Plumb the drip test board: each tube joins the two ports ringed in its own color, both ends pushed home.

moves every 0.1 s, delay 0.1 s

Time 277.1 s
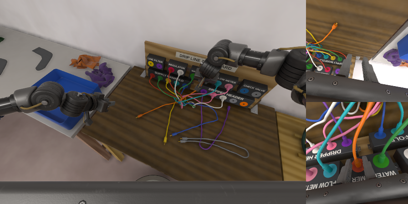C555 R573640387522585548409500541028e605561320 L446640351532575558413500549028e362578292 E500554

R485479470500482500500
R483485471500479500500
R481491475500478500500
R478496480500478500500e514498491
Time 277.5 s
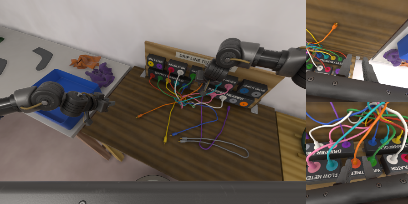C555 R566632375508585553401500515028e615557316 L446639351532575558413500549028e362578292 E500554

R474500484500478500500e508499494
R471505488500478500500
R469508491500479500500
R468510492500479501500
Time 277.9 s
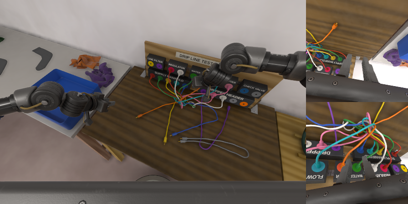C555 R556633370493585553401501486028e617558314 L446639351532575558413500549028e362578292 E500554

R468510493500479501500
R468511492501478501500
R468510493501478501500
R468510492501478501500e494507502
